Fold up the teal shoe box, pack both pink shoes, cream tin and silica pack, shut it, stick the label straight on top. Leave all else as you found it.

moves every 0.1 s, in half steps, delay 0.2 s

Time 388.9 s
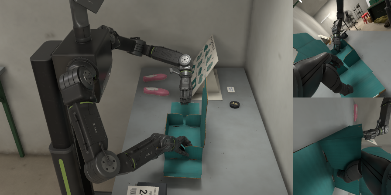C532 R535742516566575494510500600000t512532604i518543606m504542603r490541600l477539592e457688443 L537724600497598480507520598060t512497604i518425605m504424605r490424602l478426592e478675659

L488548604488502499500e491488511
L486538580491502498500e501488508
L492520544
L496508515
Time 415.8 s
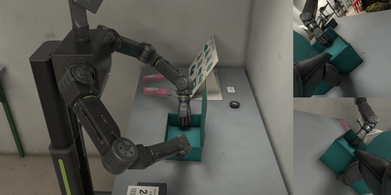C532 R527745514503600508512491599009t513528603i517547603m503552604r490551601l476550592e474676443 L534744573502600504512496599005t513468603i517452604m504450603r490450602l477446591e491678646

Rt502517494i500493498 Lt500501500i500498500m500498500r500498500l500498500
Rm500498500r500499500l501499500 Lt500501500i500497500m500497500r500497500l500497500
Lt500503500i500495501m500496500r500495500l500495500
R500500500500500500500 L500500500500500500500t500513500i500486501m500489501r500491500l500490500
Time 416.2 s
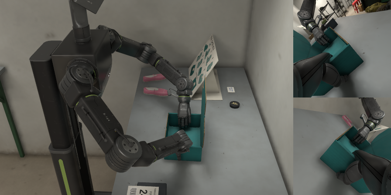C532 R527745514502600501512499599005t513530603i518547604m503549603r490550601l476549592e477673443 L534745573501600504512496599009t513471603i517451604m504449603r490449602l477445591e491678646

Rr500499500 Lt500514501i500483502r500490500
Rl500499500 Lt500510501i500482501m500492501r500491500
Rt501518493i499490496m500497499 Li500485501m500497501r500495500
Rr500499500 Li501487501
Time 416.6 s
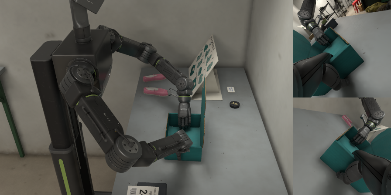C532 R527745514502600501512499599005t514530603i518547604m503549603r490549601l477549592e476673443 L534744573501600504512496599030t513482604i517441604m504439604r490439602l476436591e491678646

R498502503l501499500 L497498500
R494508505495500504500 L497466500
R491512506491500506500r500498499 L497424500502500501500i500497500
R489514504491500506500 L497392500t500501500i500506500
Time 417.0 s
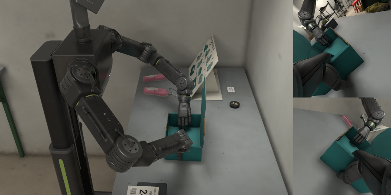C532 R527744514502600501512499599004t513531603i518547604m503548603r490549602l477548592e476673443 L534744573501600504512496599039t512484604i518429605m504437605r490436602l476435591e491678646

L496380502499498502500i500509500
L492376501494484501500i500508500
R490512503499500502500 L486372502491464498500
L483374499487446497500
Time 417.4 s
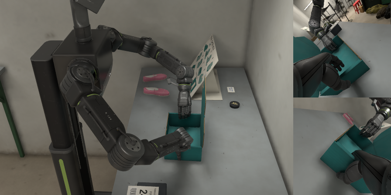C532 R527745514500600496513504599004t513530603i517547604m503548603r490548601l477548592e478673444 L534725573501600504511496599037t512485604i518434605m504437605r490436602l476435591e492672650

L482376497482436497500m500499500e469450550
R492512501 L488376493478432496500
L497374490475432496500
L512374484472436497500
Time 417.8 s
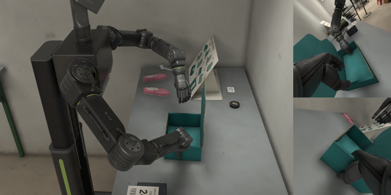C532 R526745514500600496513504599004t512530603i517547604m503548603r490548601l477548592e478673444 L531703573504600497478504598037t512485604i518436605m504437605r490436602l476435591e488663659

L527376478470438497500
L544384466465442496500
L555396454460444492500
L560414445456446489500
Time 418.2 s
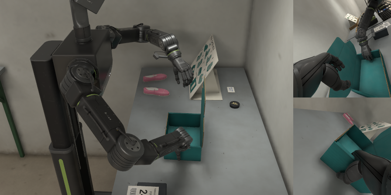C532 R526745514500600496513504599004t512530603i517547604m503548603r490548601l477548592e478673444 L534681570510598483443520580037t512485604i518436605m504436605r490436602l476435591e486657663

L559434439454448485500
L554450436452448481500
L551464433451448478500
L552492432454452478500
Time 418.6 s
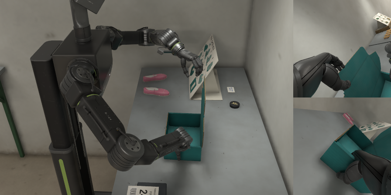C532 R526745514500600496513504599004t513530603i517547604m503548603r490548601l477548592e478673444 L545666559525590464423541549037t512485604i518436605m504436605r490436602l476435591e493660656

L556516434461460478500
L542524452474474485500
hold
hold
